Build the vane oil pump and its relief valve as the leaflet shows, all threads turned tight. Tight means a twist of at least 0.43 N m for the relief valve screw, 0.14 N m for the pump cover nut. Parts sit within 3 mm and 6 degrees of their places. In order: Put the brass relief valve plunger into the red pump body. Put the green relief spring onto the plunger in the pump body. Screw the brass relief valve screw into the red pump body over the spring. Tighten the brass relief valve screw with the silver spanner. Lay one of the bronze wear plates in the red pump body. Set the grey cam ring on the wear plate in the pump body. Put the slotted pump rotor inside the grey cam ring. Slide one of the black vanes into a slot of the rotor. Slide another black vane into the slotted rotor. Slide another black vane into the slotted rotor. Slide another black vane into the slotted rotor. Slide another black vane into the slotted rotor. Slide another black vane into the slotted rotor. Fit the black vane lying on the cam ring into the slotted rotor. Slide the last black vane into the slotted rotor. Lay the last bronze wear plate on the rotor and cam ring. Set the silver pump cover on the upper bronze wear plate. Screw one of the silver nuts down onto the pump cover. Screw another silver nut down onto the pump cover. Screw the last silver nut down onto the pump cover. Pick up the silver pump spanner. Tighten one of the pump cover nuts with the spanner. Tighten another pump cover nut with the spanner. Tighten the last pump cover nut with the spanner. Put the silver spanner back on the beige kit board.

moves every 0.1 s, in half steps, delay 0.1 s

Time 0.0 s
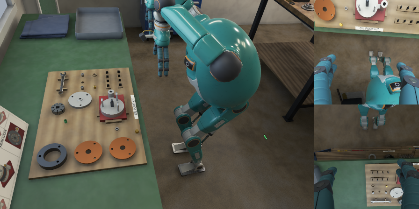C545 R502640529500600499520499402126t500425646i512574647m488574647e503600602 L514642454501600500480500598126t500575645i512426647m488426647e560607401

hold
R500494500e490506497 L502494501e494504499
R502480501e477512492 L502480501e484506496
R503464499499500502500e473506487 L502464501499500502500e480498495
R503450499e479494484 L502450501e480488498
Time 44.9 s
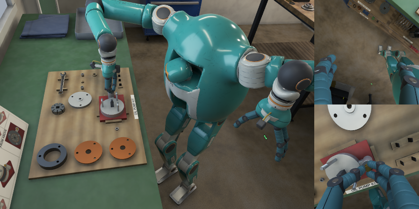C545 R461686459499600499515501599001t500490645i512509647m488506646e439623531 L586641360500600500434500576126t500575645i512426647m488426647e657595379

Rt500509496i500492497m500495498
Rt500510496
Ri500491496m500494497
R500504500500508500500i500491497
R498504502498546500500t500510495
R496504502498586500500i500492497
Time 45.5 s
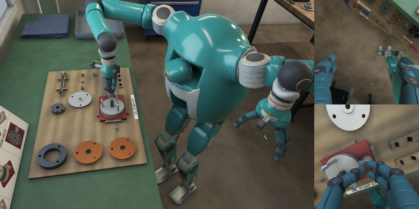C545 R461686459499600499529501596000t500490645i512509646m488506646e439623531 L586641360500600500434500576126t500575645i512426647m488426647e657595379

R496504502500604498500e502496504
R496504502500610498500
R496504504500610500500
R498504504500610500500
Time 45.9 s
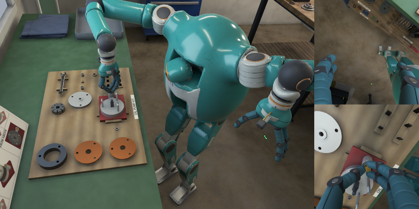C545 R461686460500600499588501548000t500490645i512508646m488506646e439622531 L586641360500600500434500575126t500575645i512426647m488426647e657595379

R498504504500612500500
R500504504500612500500
R500504504500612500500e500496504
R500504504500610500500
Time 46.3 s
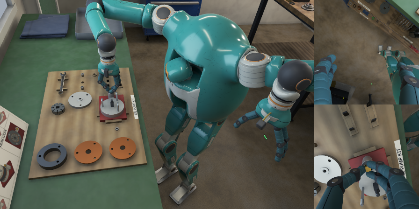C545 R460686460500600499595500470000t500490645i512508646m488506646e439622532 L586641360500600500434500575126t500575645i512426647m488426647e657595379

R502502504500610500500t500511495i500494498
R502502504500612500500
R502502504500610500500
R504502502500610500500
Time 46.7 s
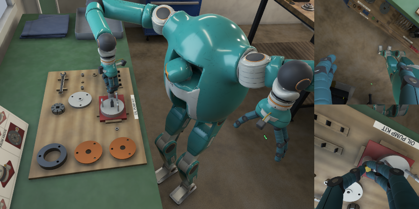C545 R461686461500600499544500410000t500490645i512508646m488506646e439623532 L586641360500600500434500576126t500575645i512426647m488426647e657595379

R504502502500610500500
R504502500500610498500e500496500
R504502500500610498500
R504502500500610500500
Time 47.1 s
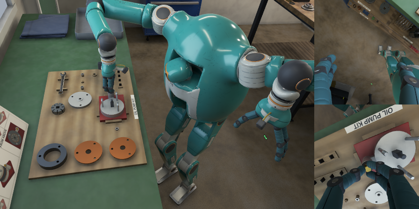C545 R461686461500600499466499406000t500490645i512508646m488506646e439622532 L586641360500600500434500576126t500575645i512426647m488426647e657595379

R504502498500610500500
R502502498500610500500
R502500498500610500500
R502500496500610500500
